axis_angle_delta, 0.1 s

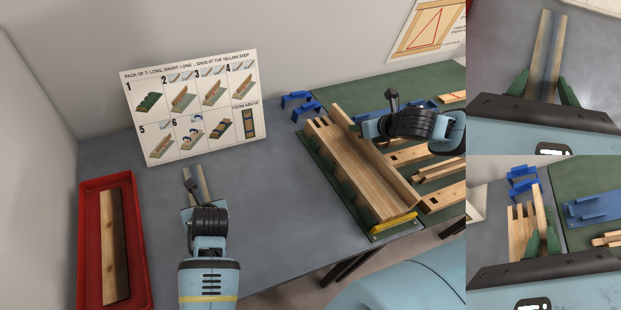R 534 -182 112, 71 0 -70, 0 -100 0, 14. L 466 346 21, 62 -3 -78, -4 -100 1, 58. Base. Camera 97 390 699, 60 -22 -77, -33 -94 1

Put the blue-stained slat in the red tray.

right position: -0.1 0.1 -0.6; rotation: 0.05 -0.01 -1.00 0.5; gripper: 0.0
left position: -0.1 0.1 -0.2; rotation: 0.67 0.74 0.00 0.5; gripper: 4.8
base: 0.0 0.0 0.0
